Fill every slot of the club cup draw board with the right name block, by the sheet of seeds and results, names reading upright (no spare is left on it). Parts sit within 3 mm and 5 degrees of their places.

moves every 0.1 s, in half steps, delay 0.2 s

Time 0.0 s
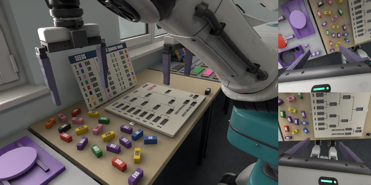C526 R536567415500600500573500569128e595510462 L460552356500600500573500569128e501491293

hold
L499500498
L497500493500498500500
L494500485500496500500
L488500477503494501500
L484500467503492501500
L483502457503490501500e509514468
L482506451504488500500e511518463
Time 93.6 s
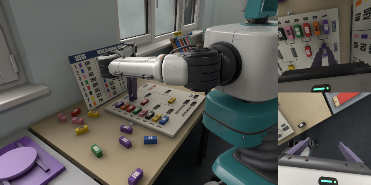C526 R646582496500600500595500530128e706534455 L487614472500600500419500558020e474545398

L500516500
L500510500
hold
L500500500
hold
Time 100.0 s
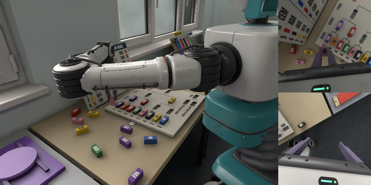C526 R646581496500600500595500530128e706534455 L467601443499597526600501499020e459538350

L621508515501540497500e503500549
L619508516501540497500
L618508514500542500500
L615508511500540500500
L593508510499532498500
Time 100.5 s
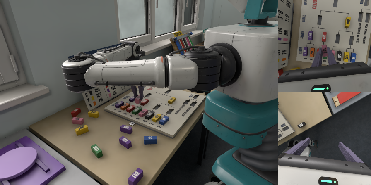C526 R646582496500600500595500530128e706535456 L500603447510597524592500460020e459539362

L566508508499522498500
L537512506501512497500
L516516507502504499500
L503512503
hold
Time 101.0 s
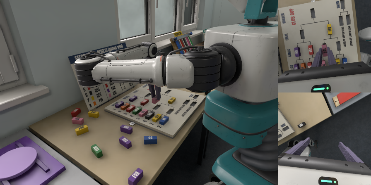C526 R646582496500600500595500530128e706535456 L519606449515597521580500441020e462542375

hold
hold
L502516504
L502530506
L502532504
L501524502500498500500
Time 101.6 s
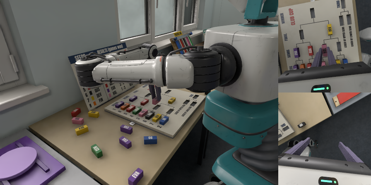C526 R646582496500600500595500530128e706535456 L519608450515597521581500441020e463543376

L500520500
L500516500
L500516500
L500516500
L500510500
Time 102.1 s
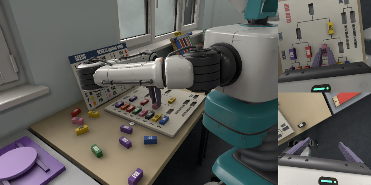C526 R646582496500600500595500530128e706535456 L519615450515597521581500442020e463546377

hold
hold
L500500500500500500510
L500500500500500500508
hold
hold
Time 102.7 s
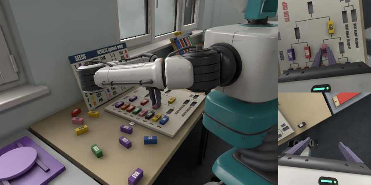C526 R646582496500600500595500530128e706535456 L519617450515597521581500442020e463547377

hold
hold
L498486501
L498462501
L486448493498502501515e494470490
L461448479496504502500e486464467
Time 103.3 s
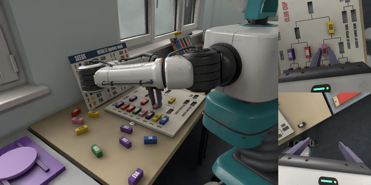C526 R646582496500600500595500530128e706535456 L519616450515597521581500442028e463547377

L432460465495508504500
L405478453493510505500
L391488445492510506500
L386490443492510506500
L387492445492512508500
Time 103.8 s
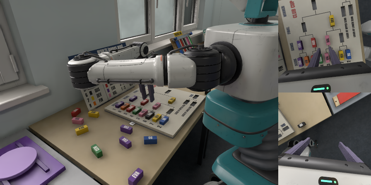C526 R646582496500600500595500530128e706534455 L505605443514598517578500437043e460540366

L387496445492512508500
L387500445492510508500
L387502445492510508500e503490454
L387506445493512509500e504490457
L387508445493512509500
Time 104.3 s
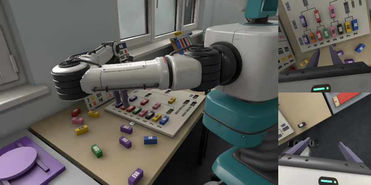C526 R646582496500600500595500530128e706534455 L474603428510599509571500430043e459538347

L387510445493512509500
L387512445493510509500
L400510450495510509500
L422508463496508506500
L452510479498504505500
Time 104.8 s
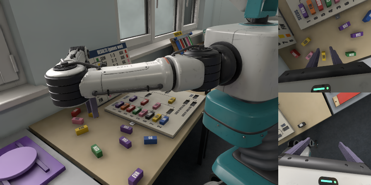C526 R646582496500600500595500530128e706534455 L443605412503600502563500423043e460537338

L484516493
L500516500499500503500
hold
hold
hold
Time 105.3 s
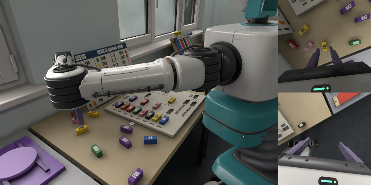C526 R646582496500600500595500530128e706534455 L432608407500600500560500420043e461538337

L503524501500502500500
L503546501500504500500
L501548502
L501538502500502500482
L500526500
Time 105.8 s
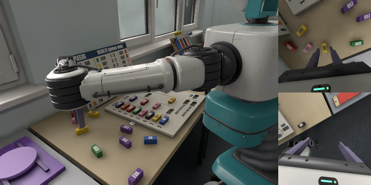C526 R646582496500600500595500530128e706534455 L432614407500600500559500419043e461539338

L500516500
L500508500
hold
hold
L500500500500500500475
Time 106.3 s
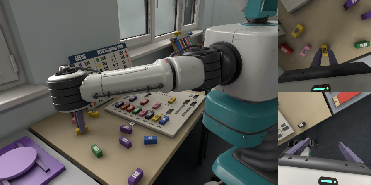C526 R646582496500600500595500530128e706534455 L432620407500600500558500419025e461541339

hold
hold
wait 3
L500466500
L504434500500502500500e500482494
L527426508500520500500e500478494
